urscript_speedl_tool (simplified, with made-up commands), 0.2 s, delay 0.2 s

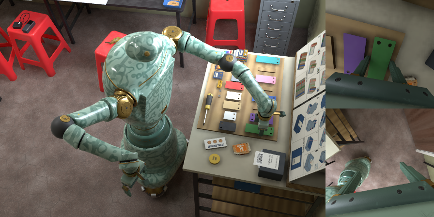R -254 1473 652, 0 100 0, -52 0 -86, 110. L 358 1672 1012, 0 100 0, -25 0 -97, 56. Base. Camera 1701, -8 82 57, 100 9 0

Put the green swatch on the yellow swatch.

right: speedl(in_tool([0.000, 0.000, 0.000, 0.00, 0.00, 0.00]), a=5)
right: rq_move(0)
left: speedl(in_tool([0.000, 0.005, 0.003, 0.00, 0.00, 0.00]), a=5)
left: rq_move(158)
set_base([0.000, 0.000, 0.00])
